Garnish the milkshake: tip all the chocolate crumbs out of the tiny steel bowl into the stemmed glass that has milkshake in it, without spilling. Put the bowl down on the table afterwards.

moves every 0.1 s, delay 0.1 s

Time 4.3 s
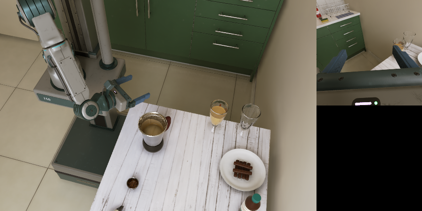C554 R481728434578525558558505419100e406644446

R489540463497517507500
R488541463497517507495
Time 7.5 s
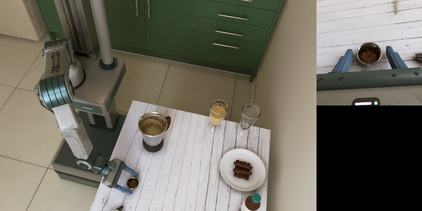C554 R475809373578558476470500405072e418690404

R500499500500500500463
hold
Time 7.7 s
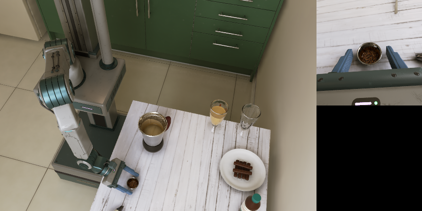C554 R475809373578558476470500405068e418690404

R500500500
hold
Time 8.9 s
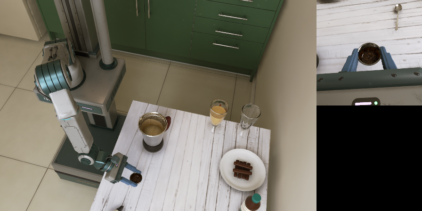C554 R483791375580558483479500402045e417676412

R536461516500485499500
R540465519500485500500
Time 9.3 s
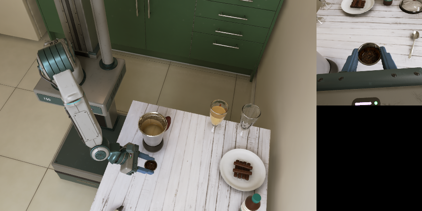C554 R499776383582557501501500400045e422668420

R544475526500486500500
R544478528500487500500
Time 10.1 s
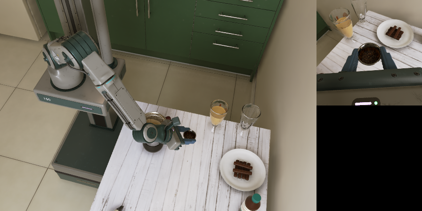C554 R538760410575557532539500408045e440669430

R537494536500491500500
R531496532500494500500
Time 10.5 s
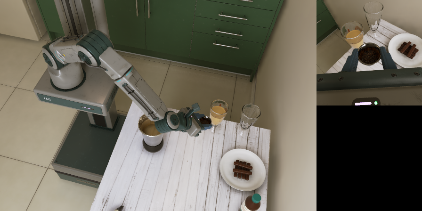C554 R552758424572558539548500412045e449672435

R509499511
R504500504
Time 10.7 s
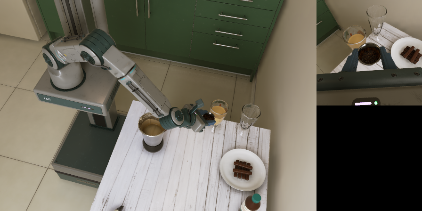C554 R554758427572557540549500413045e450672436

hold
hold
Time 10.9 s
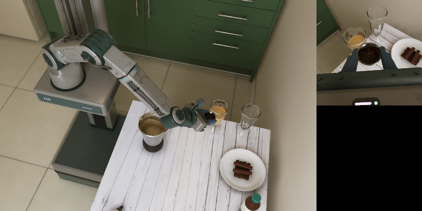C554 R555758427572557540549500413045e450672436

hold
R503501503498500499500
R508502506495499498500
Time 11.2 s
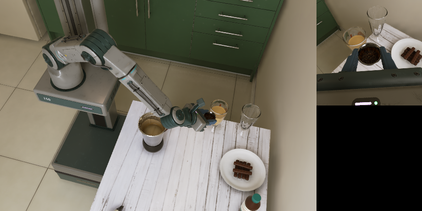C554 R555758427572557540549499413045e450672436

R513503511490498497500
R518503514485497495500
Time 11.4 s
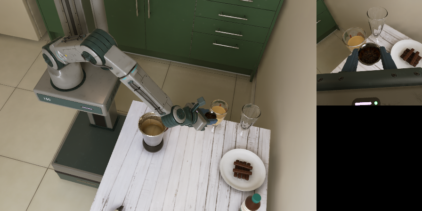C554 R556759428572557539550496413045e451672437

R519503516483497494500
R518503515483496495500
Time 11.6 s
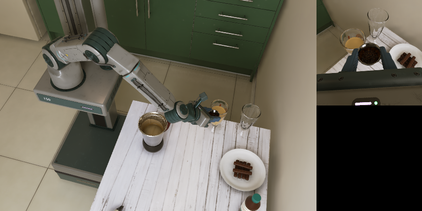C554 R561760432574559532552481416045e453672439

R516503513482495495500
R515502512482495495500
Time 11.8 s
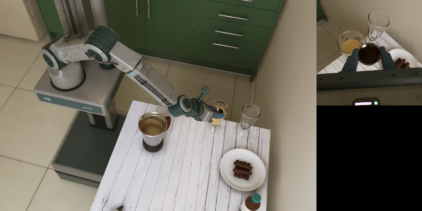C554 R565761435575560527553469422045e454672441

R512501511483495496500
R510501510483494497500
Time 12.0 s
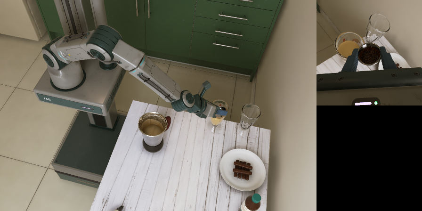C554 R568761438576561522555456429045e455673442

R509501509482493498500e505499509
R508500508483492498500e504499507
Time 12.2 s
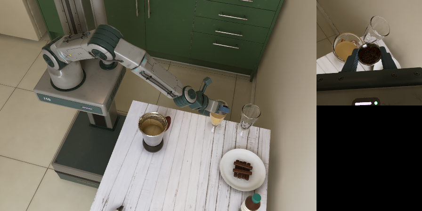C554 R570761439577562518557449435045e456673442

R506499507483492498500e502500503
R503500505483492498500e500501499
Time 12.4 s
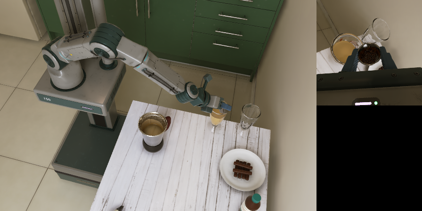C554 R572761442576563514560438449045e457673444

R502499504484492498500
R501499503484492499500
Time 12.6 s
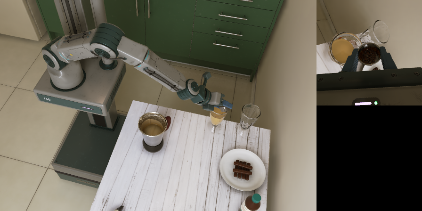C554 R573762443576564510562432462045e457673443

R500499502483491499500
R500499503484490499500
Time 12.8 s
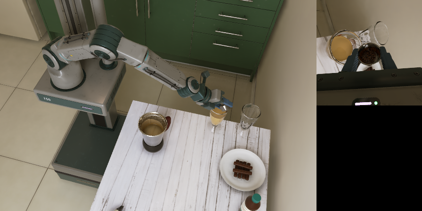C554 R573761443576564507564427475045e456673442

R500500502484490499500
R500500503484491500500
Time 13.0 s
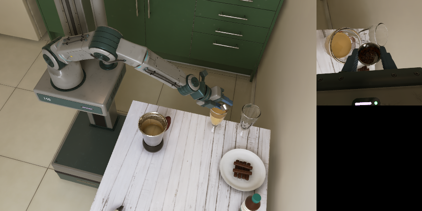C554 R573761444576564505564425485045e456673442

R499500503484491500500
R499500504484490500500
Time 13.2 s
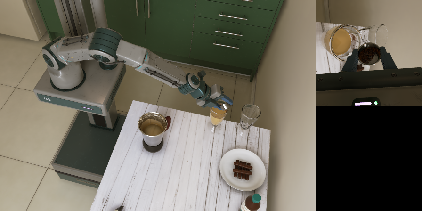C554 R573761444576565502565424499045e456674441

R499501502484490500500
R500500503484490500500
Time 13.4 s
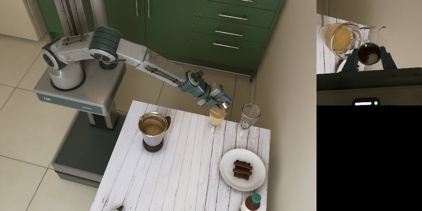C554 R573761445576565500564425514045e456673442

R499500503484490500500
R499501502484491501500
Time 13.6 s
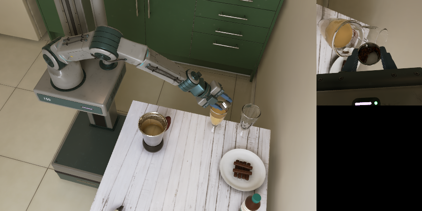C554 R573762445576565498563427528045e456673443

R499501502485491501500
R499500503486491500500
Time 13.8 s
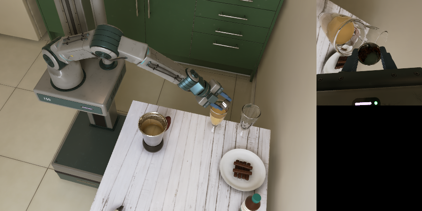C554 R573762446576565495560433544045e457672445

R498500501486491500500
R499500501487492500500
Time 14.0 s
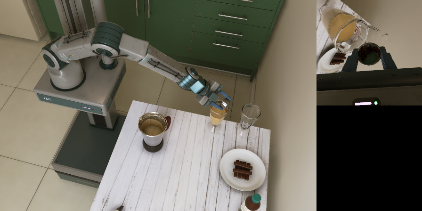C554 R572762447576564493557438555045e457672446

R499501503487493498500
R498502502487494496500
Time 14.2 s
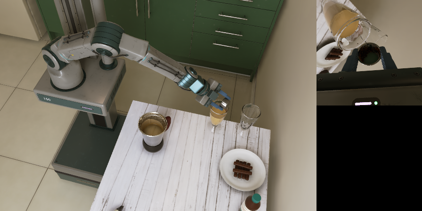C554 R572762447577564492554443562045e457672446

R498501500488496493500
R498500502489497491500
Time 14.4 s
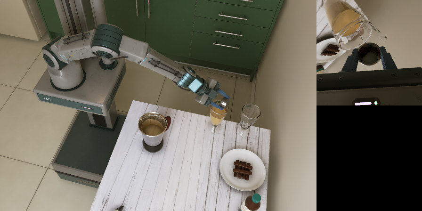C554 R572762447580559488548449572045e456675441

R498500502490499489500
R498500502490500487500
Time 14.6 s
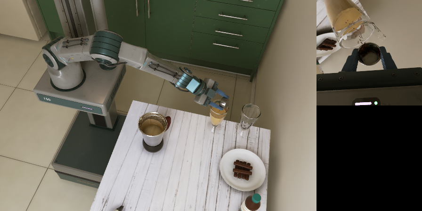C554 R571762448584552485543452577045e456678437

R499499502490501487500
R499499502491502488500e505519489
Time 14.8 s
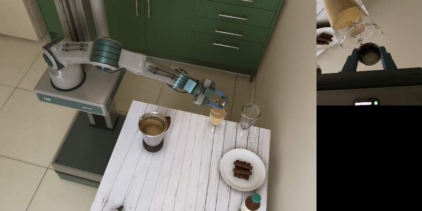C554 R571763448587545482540454579045e456680435

R498500502493502491500
R499500500495501494500
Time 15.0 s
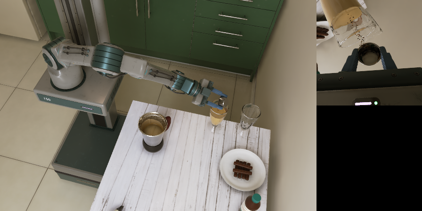C554 R571762448591534477537456582045e458685432

R499500501498500497500
hold
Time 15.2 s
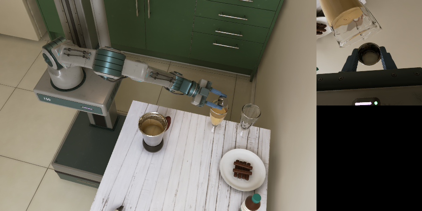C554 R571762448592530476536458583045e458687432

hold
hold
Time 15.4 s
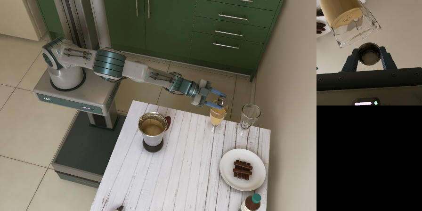C554 R570762448592530476535457583045e458687431

R497495500
R493489498503502499500
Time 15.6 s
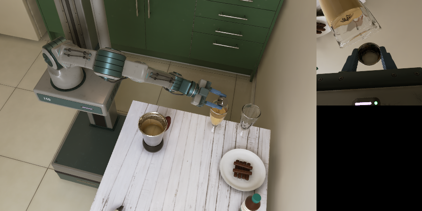C554 R570762448592530476535457583045e457686432

R485483493511506497500
R478480487518509496500
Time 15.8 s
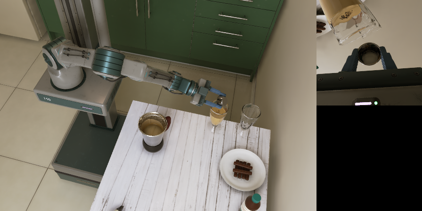C554 R569760448592530476536455582045e457685431

R471480480523512495500
R465483474526513494500
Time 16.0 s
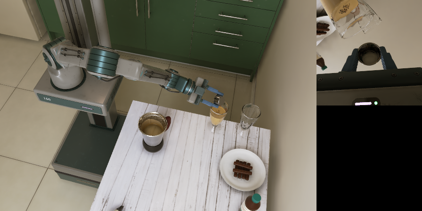C554 R563755444591531473541440569045e448680426

R460487468527514493500
R457491464527514493500
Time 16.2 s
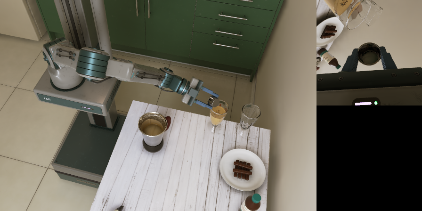C554 R557752440590532470543429556045e443679423

R455494461526514493500e447504469
R454497459526514493500e442508469
